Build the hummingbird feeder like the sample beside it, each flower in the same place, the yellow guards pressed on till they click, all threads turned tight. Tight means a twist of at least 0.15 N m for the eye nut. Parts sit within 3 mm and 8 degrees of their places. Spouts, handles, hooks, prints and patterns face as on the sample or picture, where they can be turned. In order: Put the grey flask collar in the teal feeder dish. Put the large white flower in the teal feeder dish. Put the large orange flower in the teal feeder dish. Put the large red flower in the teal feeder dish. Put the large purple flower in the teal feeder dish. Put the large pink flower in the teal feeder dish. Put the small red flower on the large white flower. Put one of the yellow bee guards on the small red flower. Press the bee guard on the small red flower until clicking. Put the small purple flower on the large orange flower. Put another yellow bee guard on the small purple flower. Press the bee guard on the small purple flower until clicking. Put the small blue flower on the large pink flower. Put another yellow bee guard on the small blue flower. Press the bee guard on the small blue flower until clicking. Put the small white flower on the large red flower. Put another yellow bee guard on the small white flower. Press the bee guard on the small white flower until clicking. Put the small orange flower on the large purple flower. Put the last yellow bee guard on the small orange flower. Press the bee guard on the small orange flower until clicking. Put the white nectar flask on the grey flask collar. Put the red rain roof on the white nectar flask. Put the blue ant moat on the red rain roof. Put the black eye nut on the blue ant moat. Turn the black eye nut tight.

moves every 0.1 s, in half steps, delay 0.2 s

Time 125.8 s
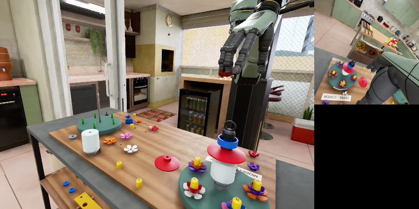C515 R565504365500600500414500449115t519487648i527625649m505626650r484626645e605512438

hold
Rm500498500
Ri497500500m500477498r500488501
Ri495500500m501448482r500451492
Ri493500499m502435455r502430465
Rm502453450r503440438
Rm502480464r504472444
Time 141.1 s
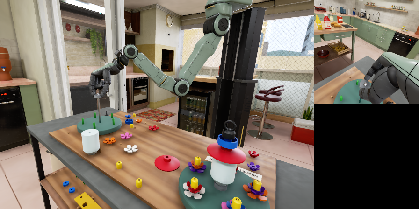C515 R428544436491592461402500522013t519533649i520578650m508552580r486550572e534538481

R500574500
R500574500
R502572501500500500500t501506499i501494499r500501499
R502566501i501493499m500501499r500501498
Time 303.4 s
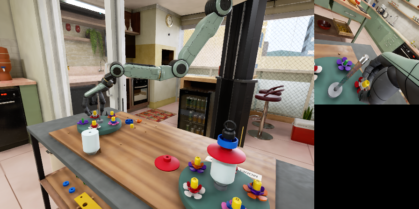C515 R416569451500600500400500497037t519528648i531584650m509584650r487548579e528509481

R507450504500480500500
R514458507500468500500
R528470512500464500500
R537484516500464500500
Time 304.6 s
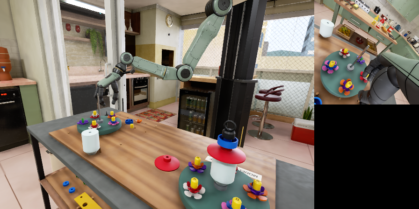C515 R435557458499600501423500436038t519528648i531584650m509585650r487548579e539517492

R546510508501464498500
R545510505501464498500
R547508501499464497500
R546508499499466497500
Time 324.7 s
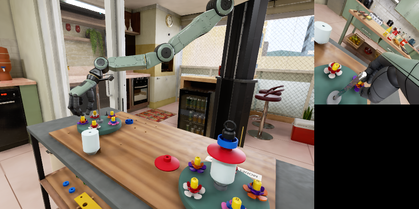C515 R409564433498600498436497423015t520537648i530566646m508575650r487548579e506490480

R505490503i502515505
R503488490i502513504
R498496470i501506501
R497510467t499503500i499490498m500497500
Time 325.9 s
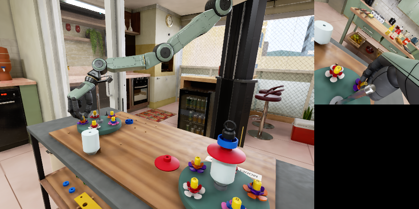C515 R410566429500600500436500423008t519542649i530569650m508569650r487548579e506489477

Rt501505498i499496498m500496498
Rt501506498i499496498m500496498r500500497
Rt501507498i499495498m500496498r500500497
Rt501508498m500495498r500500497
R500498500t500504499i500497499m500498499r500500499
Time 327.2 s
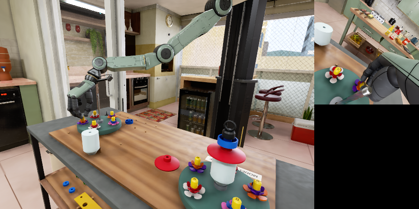C515 R410562428500600500436500423011t519540648i531570650m508571650r487549575e508492477

R547484421t500495500i500506500m500505500
R547488416t500492500i500508500m500507500
R547490416t501489500i500510500m500510500r500500501
R548490419498498499500t501488500i500511500m500511500r500500501
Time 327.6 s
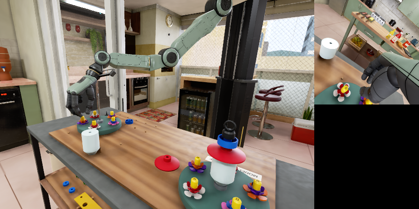C515 R420557410500600501436500423025t519534648i531578650m508578650r487549579e515496470

R550492420t500488500i500511500m500511500
R548492419t500489500i500511500m500511500
R544492422t500489500i500511500m500511500
R540494431
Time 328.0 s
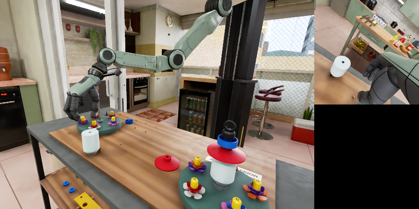C515 R431555392500600500437500423053t519520648i531592650m508592650r487549580e521498462

R534498441
R526506457
R516514472
R509516487
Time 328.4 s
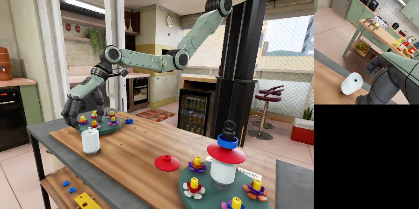C515 R438554380500600500437500423068t520513648i531599650m508600650r487549580e524497456

R502508496
hold
hold
hold
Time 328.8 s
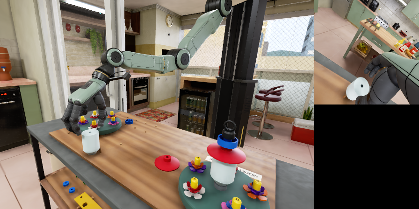C515 R440557377500600500437500423068t520513648i531600650m508600650r487549580e524497455

R502504501
R502510501
R502524501
R502534501t500504500i500498500m500498500
R500540500t500507500i500495500m500495500
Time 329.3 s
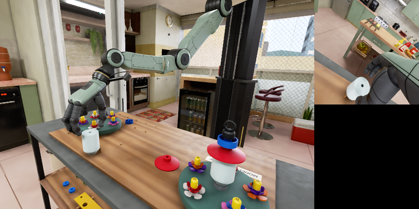C515 R440559377500600500437500423068t520513648i531600650m508600650r487549580e524497455

R500538500i500495500
R500524500t500505500i500495500m500495500
R500508500t500503500i500495500m500495500
Rt500503500i500495500m500495500
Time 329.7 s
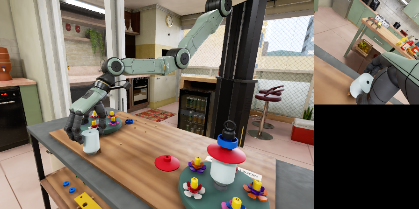C515 R440567377501600500437500423056t520519648i531594650m508595650r487549580e524496454

Rt500503500i500495500m500495500
Rt500499500i500499500m501500500
R500502500t500504500i500499500m500498499r500500499
Rt501511499i500496500m500496499r500500496
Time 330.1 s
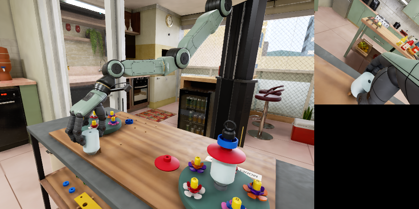C515 R440567377500600500437500423051t520520648i531590650m508590650r487549580e524496454

Rt501516498i499494499m500493498
R502496501r500500496
R501476503t501515498i499492499m500491498r500500497
R497452505r500500497
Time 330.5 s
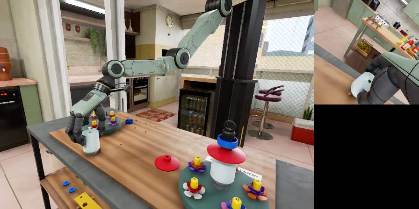C515 R440567377500600500437500423049t520522648i531590650m508590650r487549576e524496455

R494432520r500500497
R491424540502502501500r500501497
R487424561
R485430573500502500500r500501497
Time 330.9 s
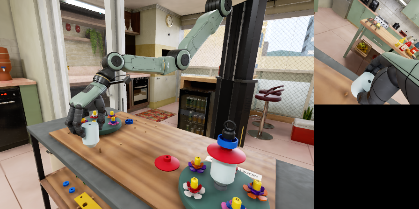C515 R440556380500600500437500423049t520522649i531589650m508590650r487549572e525499458

R481434580
R482436583501502498500
R480436584r500501498
R481438585501502498500
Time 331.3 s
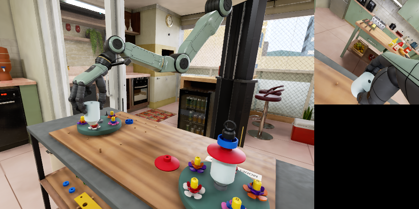C515 R436540396499600499435499424049t520522649i531589650m508590650r487550569e525503466

R482440583
R482440583501502498500
R481440582
R481444580501502498500
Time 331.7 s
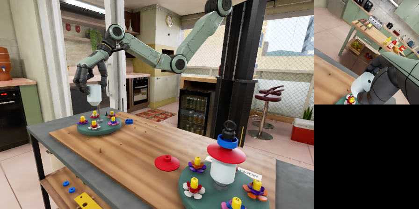C515 R432527415499600499434499425049t520522649i531589650m508590650r487551567e522503473

R483456572
R484468562503502499500
R489494539
R495514518
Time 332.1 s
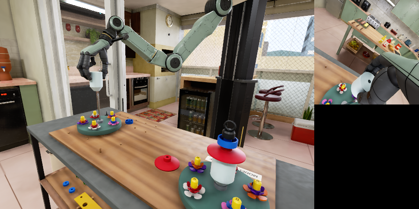C515 R428515433500600500433500426049t520522649i531589650m508590650r487551567e517501479

R500518504500502500500
R499508502
hold
hold
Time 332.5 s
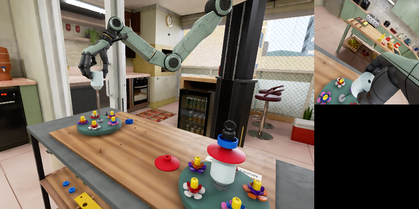C515 R428518435500600500432500426049t520522649i531589650m508590650r487551567e518502481

hold
hold
R501514498499500497500
R500526500
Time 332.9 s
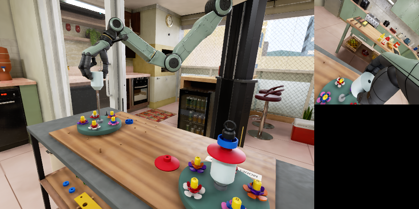C515 R428518436500600500432500427049t520522649i531589650m508590650r487551567e518502481

R498522499
R498510499
R501504498
R503502499
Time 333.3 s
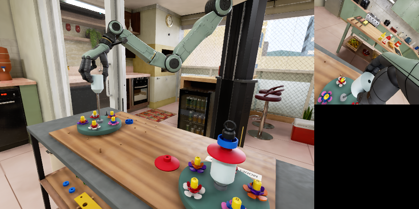C515 R427522435501600500432500427049t520522649i531589650m508590650r487551567e518502481

R504500500
R503500504
hold
R498500504
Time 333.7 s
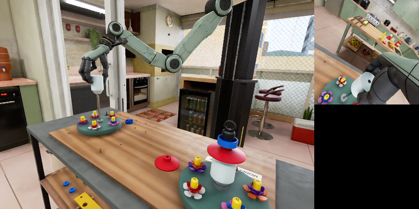C515 R428523435501600500432500427049t520522649i531589650m508590650r487551567e519503481

R497502501
R496502498
R497508496
R501514498
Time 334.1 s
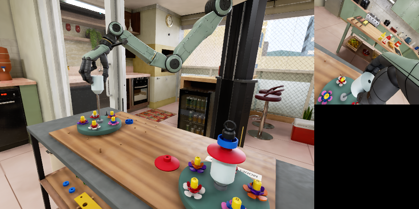C515 R427523436501600500432500427049t520522649i531589650m508590650r487551567e519503481

R503512499t502516498m499493499r500501500
R503506499
R504502500
R504500502
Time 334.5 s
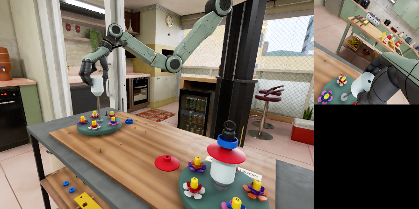C515 R427525435501600500432500427049t520522649i531589650m508590650r487551567e520503481

R501498503
R498500504
R497500501
R496500498
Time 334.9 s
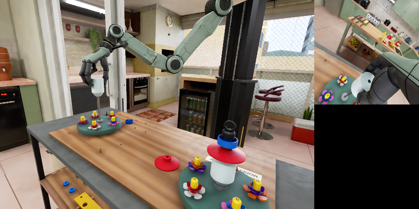C515 R428526436501600500432500427049t520522649i531590650m507590650r487552567e520504481

R499502497
R503506499
hold
hold
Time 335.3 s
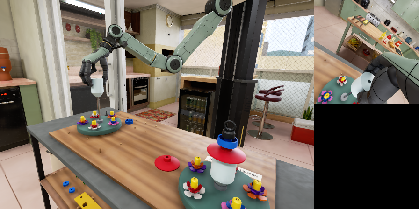C515 R427526435501600500432500427049t520522649i531590650m507590650r487552567e520504481

hold
R500530500
R501560498
R503572499
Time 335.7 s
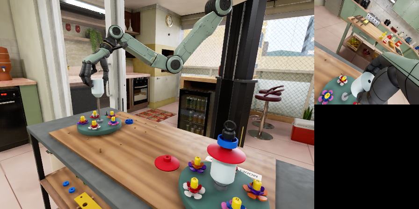C515 R427527435501600500432500427049t520522649i531590650m507590650r487552567e521504482

R502564501
R500542500
R498518499t500515497
R501504498
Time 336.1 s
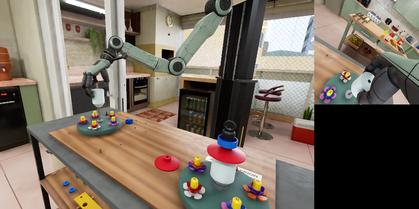C515 R428542435501600500432501427049t520522649i531590650m507590650r487552567e524507482

R504500497
R504500500
R504500502
R501500503
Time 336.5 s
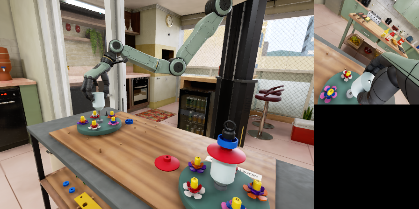C515 R428543435501600500432500427049t519522649i531589650m507590650r487552567e525507482

R499500502
R497500501
R497502501
R498508499
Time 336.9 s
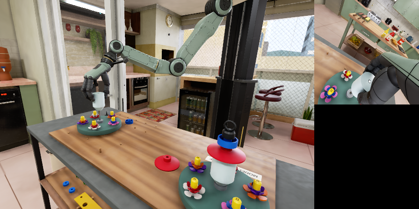C515 R428544435501600500432500427049t519522649i531589650m507590650r487552567e525507483

R499514497
R504512497
hold
R504502500t503515497i499492498m501492498
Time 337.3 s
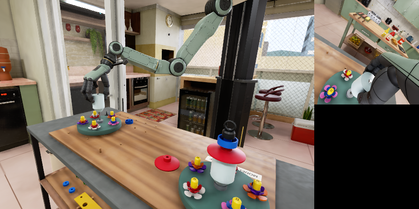C515 R428546435501600500432500427049t519522648i531589650m507590650r487552567e525508483

R504502502
R501502503
hold
R500500500
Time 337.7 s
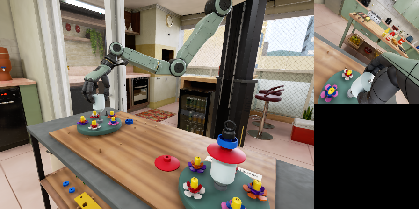C515 R428546435501600500432500427049t520522648i531590650m508590650r487552567e525508483

R498500499
R500502500
R501504498
R503504499
